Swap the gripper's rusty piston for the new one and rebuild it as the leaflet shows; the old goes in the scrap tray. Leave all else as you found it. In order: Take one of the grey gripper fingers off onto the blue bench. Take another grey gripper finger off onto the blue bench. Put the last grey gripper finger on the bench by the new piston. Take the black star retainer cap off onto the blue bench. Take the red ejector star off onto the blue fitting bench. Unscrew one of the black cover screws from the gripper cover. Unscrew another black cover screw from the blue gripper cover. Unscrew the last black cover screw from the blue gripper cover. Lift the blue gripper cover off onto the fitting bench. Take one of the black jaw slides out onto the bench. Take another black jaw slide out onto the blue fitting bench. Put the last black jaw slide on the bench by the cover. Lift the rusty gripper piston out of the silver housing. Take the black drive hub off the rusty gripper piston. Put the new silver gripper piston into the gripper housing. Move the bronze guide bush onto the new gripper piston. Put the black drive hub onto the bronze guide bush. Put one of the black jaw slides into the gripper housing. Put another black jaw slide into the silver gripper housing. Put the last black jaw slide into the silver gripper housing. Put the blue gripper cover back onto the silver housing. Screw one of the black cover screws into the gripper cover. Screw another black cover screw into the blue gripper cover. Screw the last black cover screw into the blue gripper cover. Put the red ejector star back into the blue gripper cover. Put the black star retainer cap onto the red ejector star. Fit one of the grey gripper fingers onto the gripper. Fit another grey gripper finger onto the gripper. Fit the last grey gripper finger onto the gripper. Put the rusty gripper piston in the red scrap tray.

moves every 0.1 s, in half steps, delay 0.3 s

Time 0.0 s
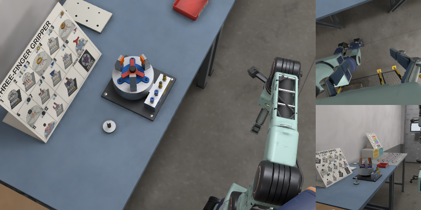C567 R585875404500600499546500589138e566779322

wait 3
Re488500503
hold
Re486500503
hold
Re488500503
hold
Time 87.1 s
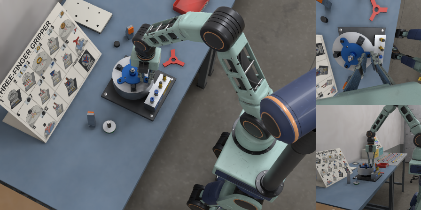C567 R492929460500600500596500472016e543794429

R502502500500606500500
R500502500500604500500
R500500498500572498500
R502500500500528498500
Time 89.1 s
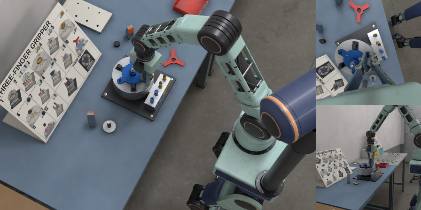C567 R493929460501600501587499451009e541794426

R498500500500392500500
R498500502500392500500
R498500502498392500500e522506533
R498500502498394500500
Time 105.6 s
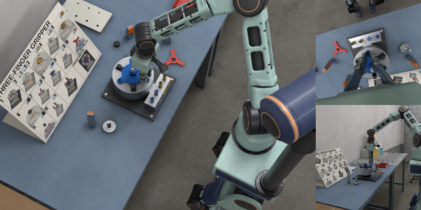C567 R492925460500600500455500411016e567811465

R420494495500532500497
R420514495500532500500
R438532498500528500500
R462546499500524500500
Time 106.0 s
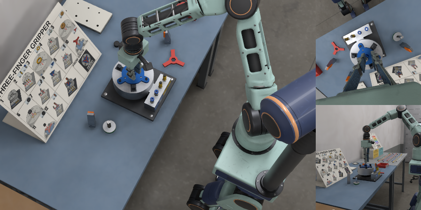C567 R480918459500600500438500421020e561810462

R482548501502516502500
R494538500
R500522500500526502500
R500508500500566502500e495490488
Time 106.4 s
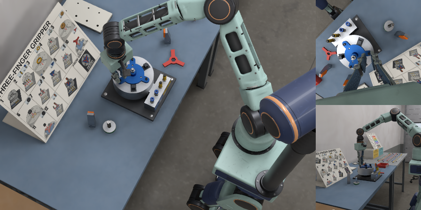C567 R468926459502600499424501435017e547816462

R502504500500596500500e491482479
R502504498500608500500
R502504498500608500500
R500504498500608500500
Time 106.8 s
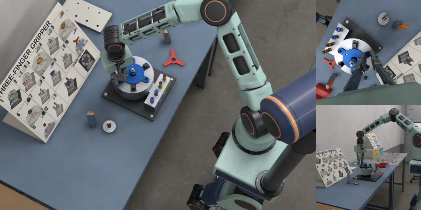C567 R468929459500600500407500463017e544817461

R500504498500608500500
R500504498500608500500e484484473
R500504498500608500500
R498504498500606500500
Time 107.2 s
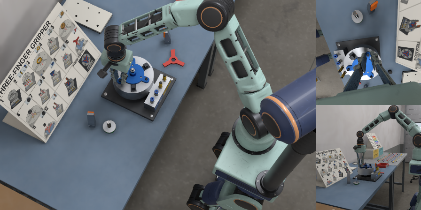C567 R468929459500600500409500542017e542812454

R500504498500608500500
R502504498500608500500
R502504500500610498500
R502504500500608498500
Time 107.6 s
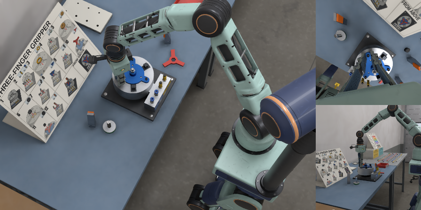C567 R468929459500600500467500594017e539808448

R502504500500608500500e486492475
R502504500500608500500
R502504500500608500500
R500504498500608500500
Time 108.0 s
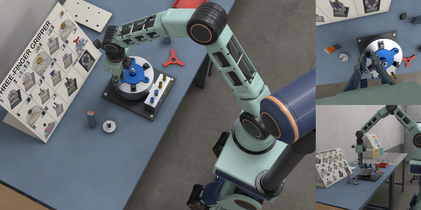C567 R468929459501600500546499589017e535805440

R502504498500606500500
R500504498500608500500
R500504498500608500500
R500504496500606500500
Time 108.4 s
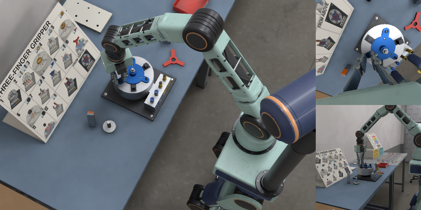C567 R468929459501600500596499529017e532804434

R500504496500608500500e486500475
R498504498500606500500
R498504500500608500500
R500504502502608500500
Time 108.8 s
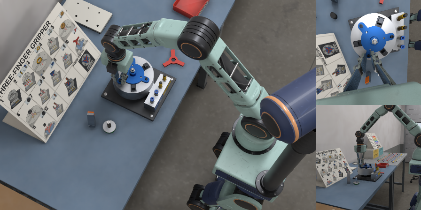C567 R468929459501600500587499451017e528803427

R504504502500584500500
R504504500500540500500
hold
R502504500500500498500
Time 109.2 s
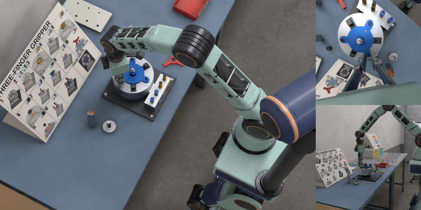C567 R468929459501600500527500404017e525803421

hold
hold
R502502500500498500483
hold
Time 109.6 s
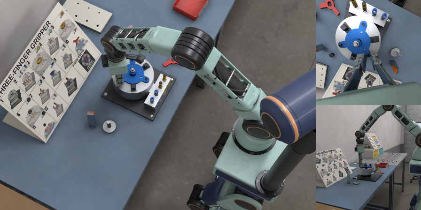C567 R468929459501600500517500401017e524804420

hold
R500502500
hold
hold
R500502500500476500500
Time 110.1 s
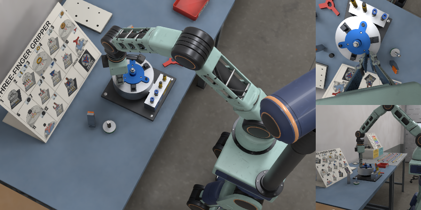C567 R468929459501600500517500401010e524804420

R500502500500434500500
R500502500500402500500
R500502500498390500500e519500537
R500502502498390498500
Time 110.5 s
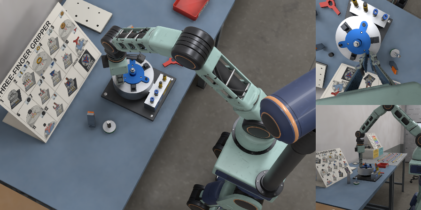C567 R468929459501600500524500403009e524803420

R500502502500390500500
R500502502500390500500
R500502502498388500500
R500502502498392500500e519506539
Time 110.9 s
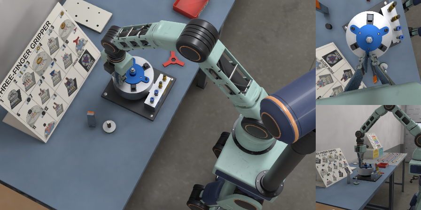C567 R468929459501600500584499445008e528803426

R500502502500392500500
R498502502500390500500
R498502502500390500500
R498502502498392500500
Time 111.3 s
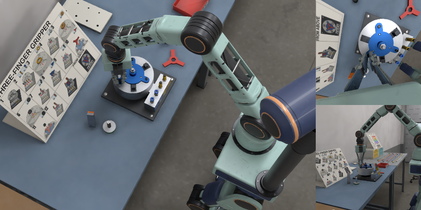C567 R468929459501600500597499523008e531804433

R498502502498392500500
R498502500500392500500e519512539
R498502500500390502500
R498502500498390502500
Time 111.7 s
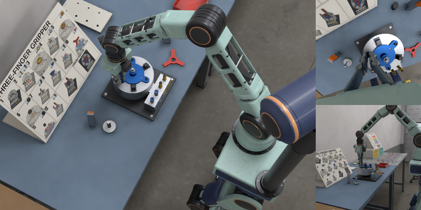C567 R468929459501600500551499586008e534805439

R498502500498392500500
R498502500500390500500
R498502500500390500500
R498502500498390500500
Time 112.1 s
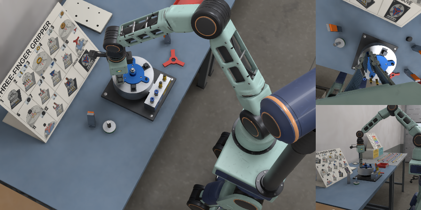C567 R468929459501600500474500596008e538807447

R498502500498392500500
R498502500498390500500e519526537
R498502500500390502500
R500502500498392502500
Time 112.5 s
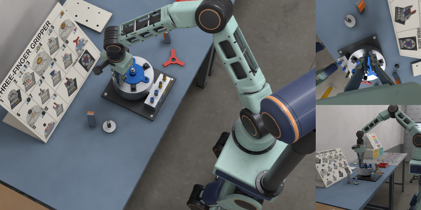C567 R468929459501600500412501548008e541811453

R500502500498392500500
R498502500500416500515
R500502500500458500508
R500504500
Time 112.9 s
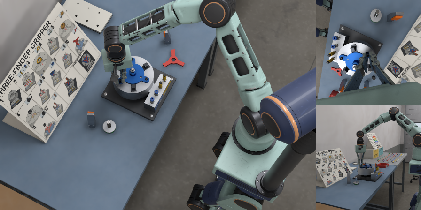C567 R468929459500600500405500469008e544816460

hold
R498502502500524500500
R498502502500566500500e495490488
R500502500500596500500
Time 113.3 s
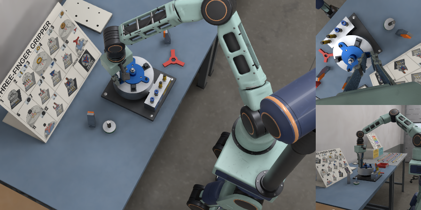C567 R468929458501600500423500436016e545818462

R502502500500606500500
R500502498500608500500
R500502498500608500500
R498502500502608500500e486480471
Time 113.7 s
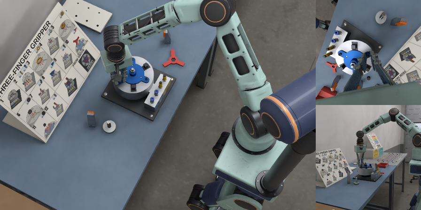C567 R468929459501600500404501473016e544816460

R498502498500608500500
R500502498500608500500
R500502500500608500500
R502502502500608500500
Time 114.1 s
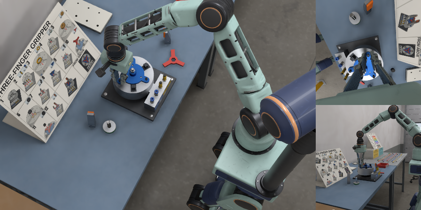C567 R468929459501600500414501550016e541811453

R502502502500608500500
R502502500500608498500
R500502498500606498500
R500502498500608500500e484492473
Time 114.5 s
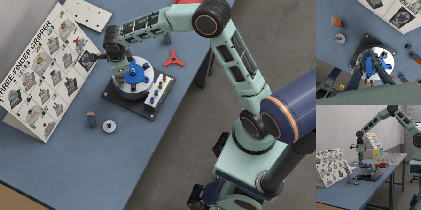C567 R468929459500600500476501597016e538807446

R500502500502608500500
R500502502500608500500
R500502500500606500500
R500502500500608500500
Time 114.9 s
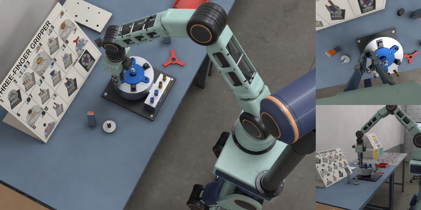C567 R468929459501600500554500584016e534805439

R500502498500608500500
R500502498500608500500e486498475
R500502498500606500500
R500502500500606500500
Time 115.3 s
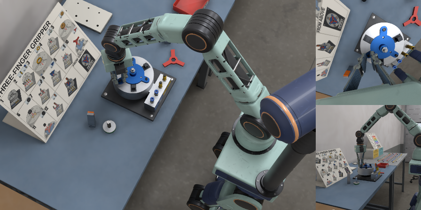C567 R468929459501600500598499520016e531804432

R498502498500608500500
R498502500500608500500
R500502500502606500500
R502502500502582498500
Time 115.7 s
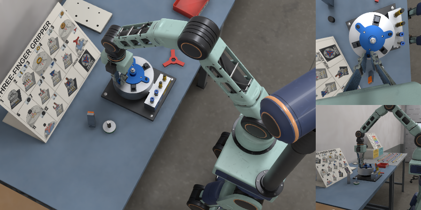C567 R469929459501600500582499443016e528803427

R502502498500540500500
hold
hold
hold
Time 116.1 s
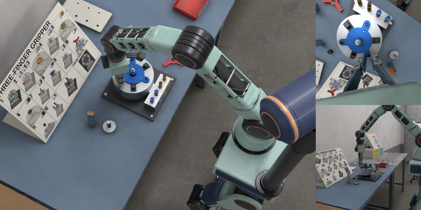C567 R468929459501600500522500402016e524804420

R500502500500498498484
hold
R500502500
hold
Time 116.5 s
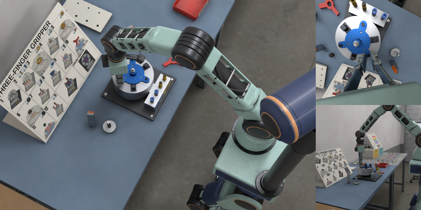C567 R468929459500600500517500401016e524803420

hold
hold
R500500500500476500500
R500500500500434500500
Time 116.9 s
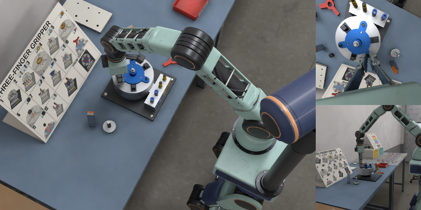C567 R468930459501600500518500402009e524804420

R500500502500404500500e518496535
R500500502498394500500
R500500502498394500500
R500500502498392502500
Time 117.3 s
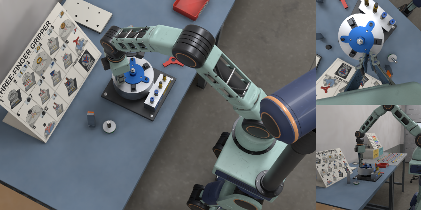C567 R468930459501600501548500412009e525804421

R500502502500392502500
R500502502500392500500
R500502502500392500500
R498500502498392500500
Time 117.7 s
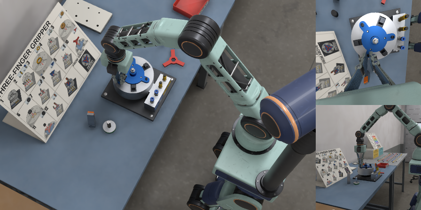C567 R468930459501600500596499473009e529803428

R498500502500392500500
R498500502500392500500e518510535
R498500502500392500500
R498500502498394500500
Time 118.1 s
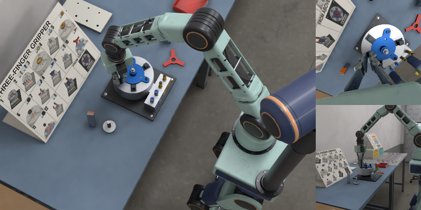C567 R468929459501600500586499551009e532804435

R498500502500394500500
R498500500500394502500
R498500500500394502500
R498500500500392500500e519516537
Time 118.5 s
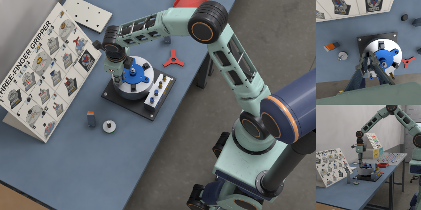C567 R468929459501600500522500597009e535806441

R498500500500392500500
R498500500498392500500
R498502500498392500500
R498502500498392500500
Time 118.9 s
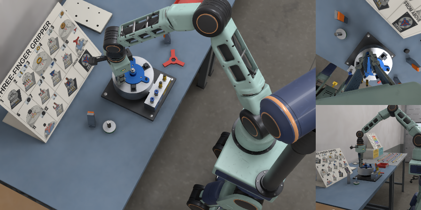C567 R468929459501600501445500584009e539808448

R498502500500392500500
R498502500500394500500
R500502500498392500500e518528535
R500502500498390500500
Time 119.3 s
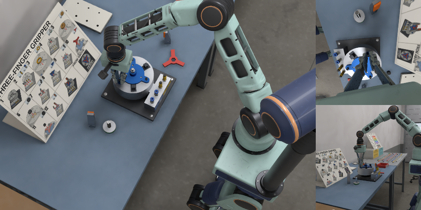C567 R468929459501600500402501519009e542812455

R500502500498416500514
R500502500500460500507
hold
hold
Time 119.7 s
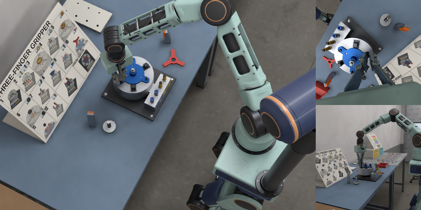C567 R468929459501600500418501443009e545818461

R500502498498524500500
R500502498498566500500
R500502500500598500500e491478479
R500502500502608500500
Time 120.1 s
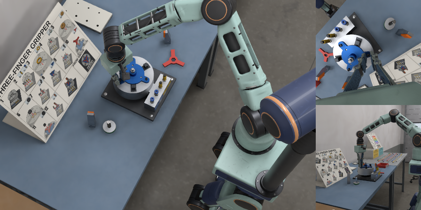C567 R468929459501600500423501437016e545819463

R502502500500608500500
R500502498500610500500
R500502498500608500500
R500502498502608500500e486482471
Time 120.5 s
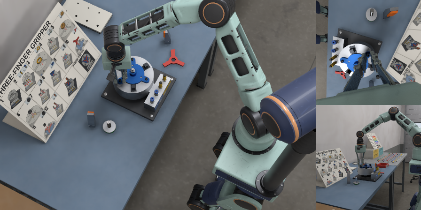C567 R468929459501600500400501502016e543815458

R500502498502608500500
R498502500500606500500
R498502500500608500500
R498502500500608500500
